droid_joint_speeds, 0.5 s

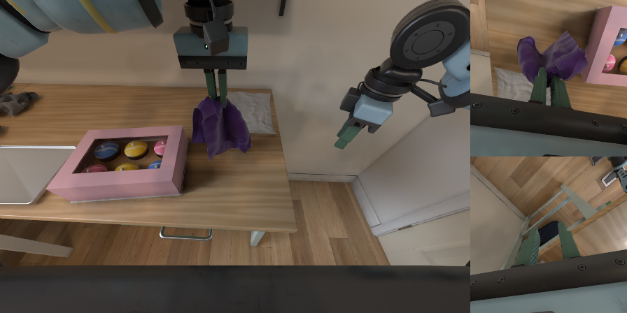R joints 132 54 -89 111 100 -97 -3, 475 -263 125, 1 1 -100, -87 50 -1, 30. L joints 139 15 -85 84 108 -101 68, 503 35 211, 0 -1 -100, 6 100 -1, 8. Torso joints 367. Base. Head 0 52. Camera 203 0 401, 62 0 -79, 0 -100 0

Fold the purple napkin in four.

[0.00, 0.00, 0.00, 0.00, 0.00, 0.00, 0.00, 0.73, 0.02, 0.04, 0.02, 0.02, 0.02, -0.04, 0.00, 0.95, 0.000, 0.000, 0.000, 0.000, 0.00, 0.00]
